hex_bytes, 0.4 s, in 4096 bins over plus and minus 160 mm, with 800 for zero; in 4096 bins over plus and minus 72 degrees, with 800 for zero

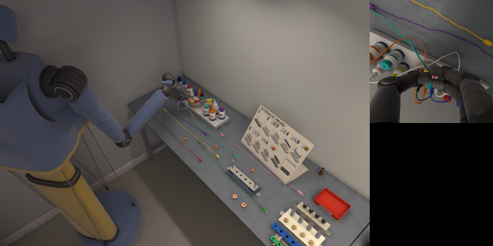R -136 1237 1520, 32 92 24, -83 15 53, 0, tips 0 -11 159, 15 3 159, -15 10 161. Base. Camera 1402, -7 70 71, 99 10 0

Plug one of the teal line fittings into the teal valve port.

70576676981D745A67FFF800800800800800800800800800800800800
